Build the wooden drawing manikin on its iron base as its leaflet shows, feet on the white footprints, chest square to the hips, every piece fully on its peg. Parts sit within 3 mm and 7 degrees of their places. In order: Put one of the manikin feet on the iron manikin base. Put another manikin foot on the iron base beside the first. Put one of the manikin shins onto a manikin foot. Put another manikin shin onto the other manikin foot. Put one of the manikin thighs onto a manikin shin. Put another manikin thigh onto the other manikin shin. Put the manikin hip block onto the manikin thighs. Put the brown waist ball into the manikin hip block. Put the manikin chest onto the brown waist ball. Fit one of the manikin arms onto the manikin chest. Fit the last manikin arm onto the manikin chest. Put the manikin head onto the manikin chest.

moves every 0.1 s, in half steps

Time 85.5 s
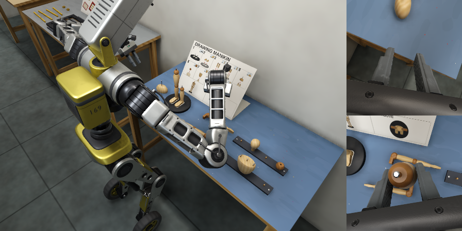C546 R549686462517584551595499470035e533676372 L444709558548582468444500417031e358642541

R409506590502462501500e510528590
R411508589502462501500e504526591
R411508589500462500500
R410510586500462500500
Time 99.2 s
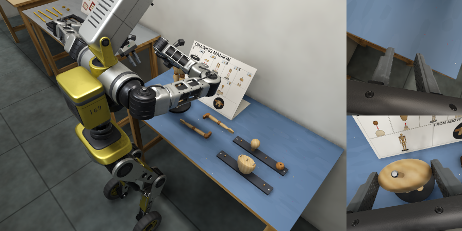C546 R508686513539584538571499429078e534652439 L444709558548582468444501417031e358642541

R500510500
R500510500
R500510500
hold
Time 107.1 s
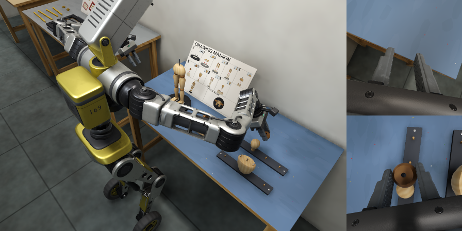C546 R599706418549584476455500411034e543645367 L444709558548582468444501417031e358642541

R419434577500482500500
R419436577500478500500
R419438580499474502500
R418440582499472502500
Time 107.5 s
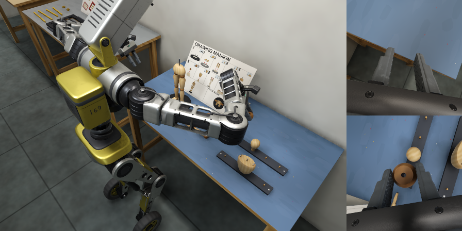C546 R581692435552584484471500404034e544641371 L444709558548582468444501417031e358642541

R417442583499470502500
R416444585500464500500
R416448588500460500500e514478556 Le500500500
R417450590500456500500e512476562
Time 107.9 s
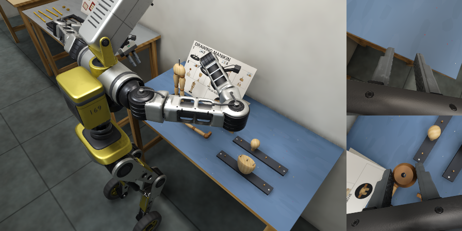C546 R563680453555583499498500400034e547638382 L444709558548582468444501417031e358642541

R415452592500452500500e509474567
R414456594502448501500
R414460594500444503500
R413462593499440502500
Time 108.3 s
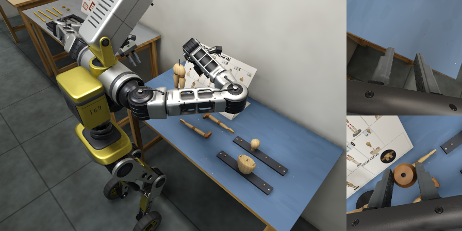C546 R544670474550584520538500407034e549633397 L444709558548582468444501417031e358642541

R409464590500438500500
R407468584502436501500
R407472576502436501500e491484550
R409474573502436501500e489486551
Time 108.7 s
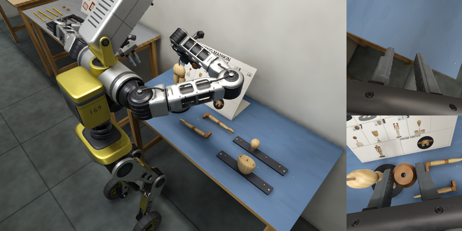C546 R524663491535584542576500436034e547629410 L444709558548582468444501417031e358642541

R410474571502436501500e487490550
R416486563502444501500
R428500554502456501500
R448512542500472500500
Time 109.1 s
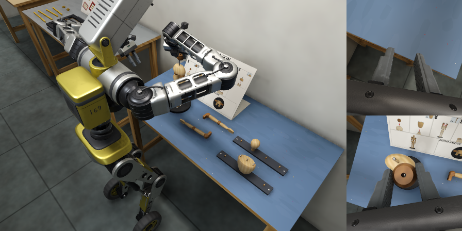C546 R507661505517584552595500469034e544629421 L444709558548582468444500417031e358642541

R469518527500488500500
R485514514
hold
R500502500
hold
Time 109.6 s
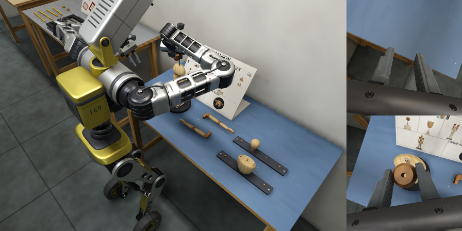C546 R504664507515584552596500471034e543630425 L444709558548582468444501417031e358642541

hold
R502500501
R504502505
R506502509
R505502511
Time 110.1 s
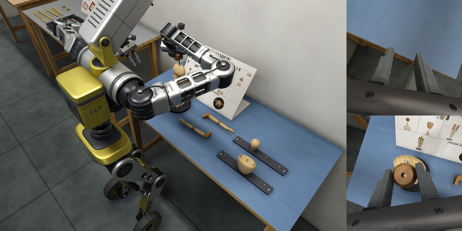C546 R505664508515584552596500471034e543630426 L444709558548582468444501417031e358642541

R503502510
R504504508
R506502509503500500500
R506502509
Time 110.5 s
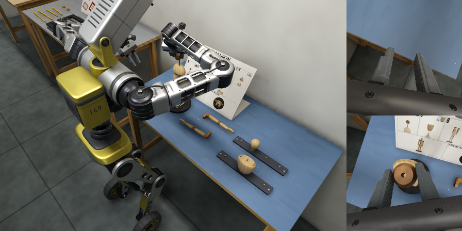C546 R506665510516583553596500471034e542631426 L444709558548582468444501417031e358642541

R506502509
R505502511
R503502510
R504502508
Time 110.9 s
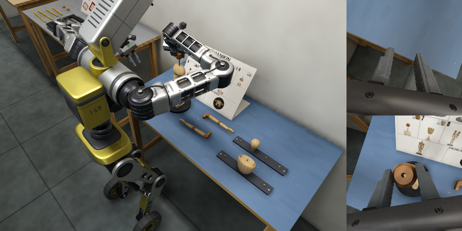C546 R507665512516583553596500471034e542631427 L444709558548582468444501417031e358642541

R504504508
R502508504
R500510500
R500510500
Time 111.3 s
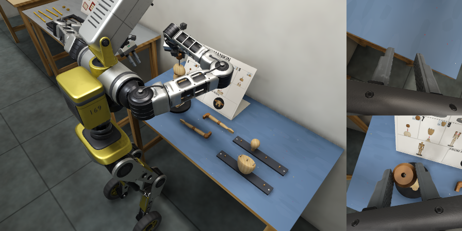C546 R507667513516583553596500471034e542632428 L444709558548582468444501417031e358642541

R500510500
R500510500
R500510500
R500510500
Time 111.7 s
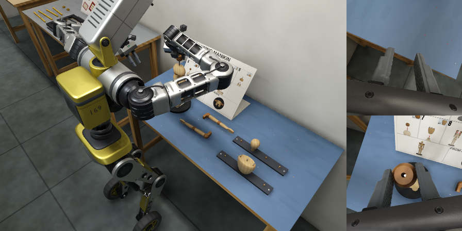C546 R507669513516583553596500471034e542633428 L444709558548582468444501417031e358642541

R500510500
R500510500
R500510500
R500510500
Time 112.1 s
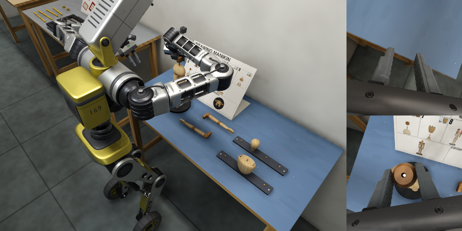C546 R507671514516583553596501471034e542635427 L444709558548582468444501417031e358642541

R500510500
R501512498
R501512498
R500510500
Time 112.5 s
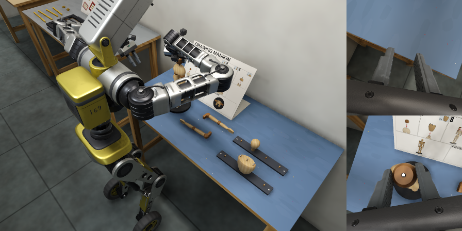C546 R507674513516583553596500471034e542636427 L444709558548582468444501417031e358642541

R499510502
R499510502
R500510500
R500510500
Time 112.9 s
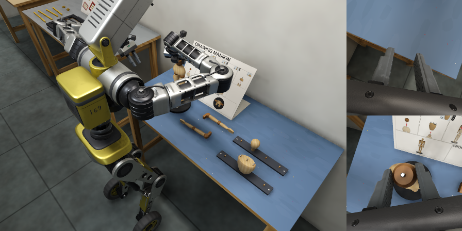C546 R507676513516583553596500471034e542637427 L444709558548582468444501417031e358642541

R500510500
R500510500
R501510498
hold
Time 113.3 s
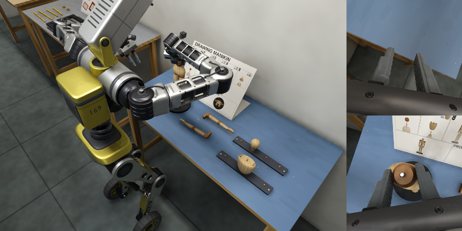C546 R507677514516583554596500471034e542638427 L444709558548582468444501417031e358642541

R500500500
hold
hold
hold
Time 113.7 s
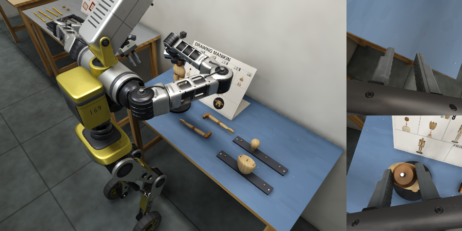C546 R507677514516583553596500471034e542638427 L444709558548582468444500417031e358642541

hold
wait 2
R501500498500500500524
hold
hold
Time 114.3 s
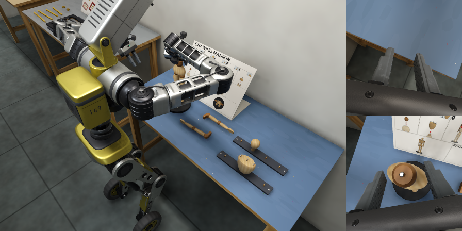C546 R507677513516583553596500471058e542638427 L444709558548582468444501417031e358642541

hold
R498498499
R495484489
R495468479500500500516
R498456464499504502500
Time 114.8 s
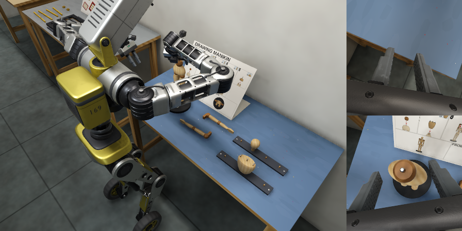C546 R507673511516583553596501471074e543636426 L444709558548582468444501417031e358642541

R506456450496512502500
R533480433490530503500
R559510417485548507500
R575526408484556508500
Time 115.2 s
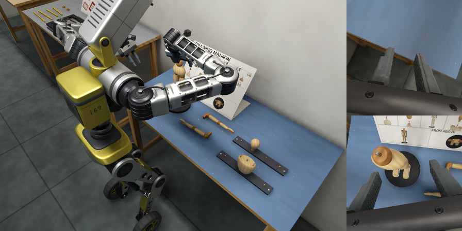C546 R513669497523587544587501452074e546633418 L444709558548582468444501417031e358642541

R579532406484560508500
R579534406485560507500e513506433
R581536406488562506500e510506426
R585538408492562504500
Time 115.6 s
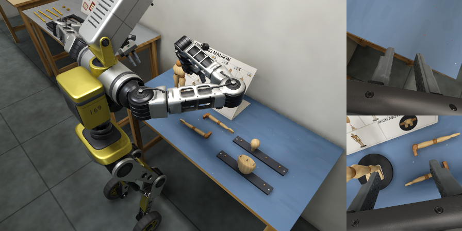C546 R530676477533592522558499418074e549634403 L444709558548581468444501417031e358642541

R583540410495560504500
R581542410497558500500
R576544409497558498500
R571548406497556493500
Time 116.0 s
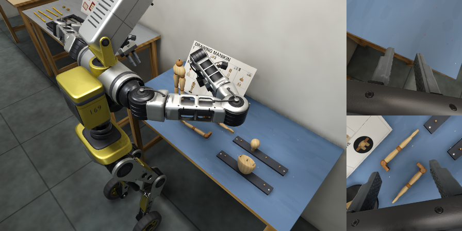C546 R548685457538592504516498401074e548639386 L444709558548582468444501417031e358642541

R566550402500554490500
R560552401499554487500
R556552400498552486500
R548554397496552485500e480508449
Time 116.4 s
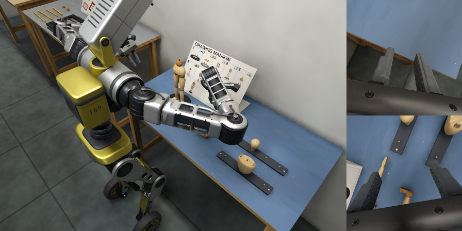C546 R561696435544589486476497403074e544643371 L444709558548582468444501417031e358642541

R542556395494552484500
R535556395494550484500
R528554398492548484500
R523546411492540487500
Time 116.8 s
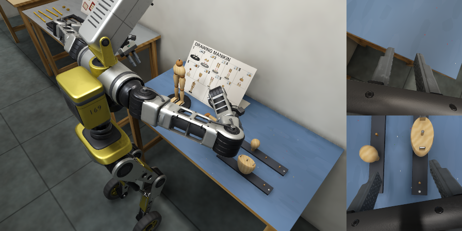C546 R569709412545582465441498419074e540645362 L444709558548582468444501417031e358642541

R518538429494532488500
R510526451496522492500
R505514472496514495500
R504506488
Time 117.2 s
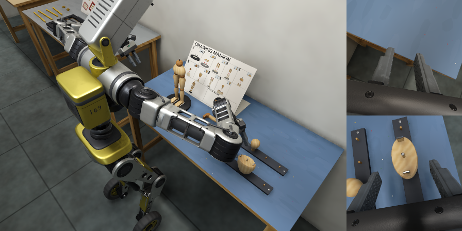C546 R572715401543578454427500432074e538647359 L444709558548582468444501417031e358642541

R501502496
hold
hold
R508512496
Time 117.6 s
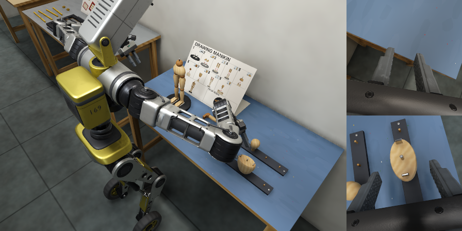C546 R572715400543578454427500432074e538647359 L444709558548582468444501417031e358642541

R514526490500498500500
R517534483
R518536481
R519534479
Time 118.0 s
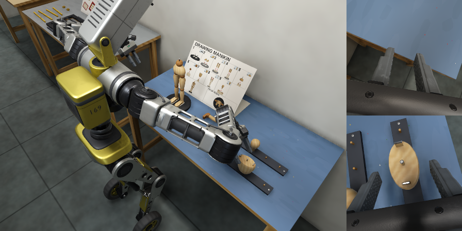C546 R576722397543578454427500431074e538648359 L444709558548582468444501417031e358642541

R520532482501498498500
R515524486
R509516491
R503508495
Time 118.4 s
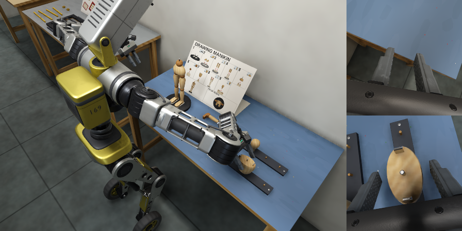C546 R579727394544577454428500431074e537649358 L444709558548582468444501417031e358642541

hold
hold
R500500500500500500460
R500500500500500500460
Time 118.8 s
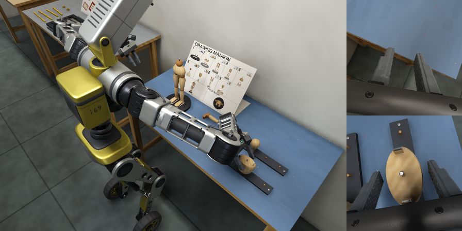C546 R579727393544578455428500431054e537649358 L444709558548582468444501417031e358642541

R500500500500500500460
R500500500500500500490
R500498500499500502490
R500482500500500500490
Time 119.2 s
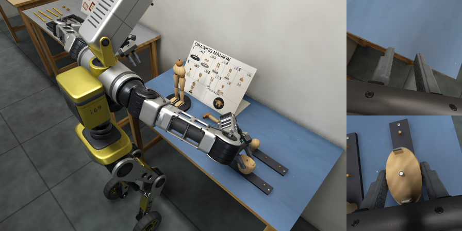C546 R579727393543578454428500431049e537649358 L444709558548582468444500417031e358642541

R500464500
R500450503500500500500
R500440510500496500500
R501426533500482500500
